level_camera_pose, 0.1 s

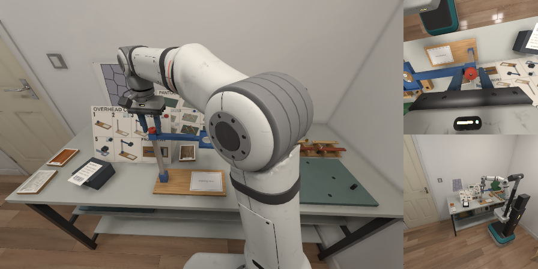R -178 316 436, 0 100 0, -99 0 12, 38. Base. Head 2 38. Camera 632, 0 62 79, 100 0 0
R456579359500600500401500512038 B500500500 E500500

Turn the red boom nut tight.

R456579359500600500404500470038
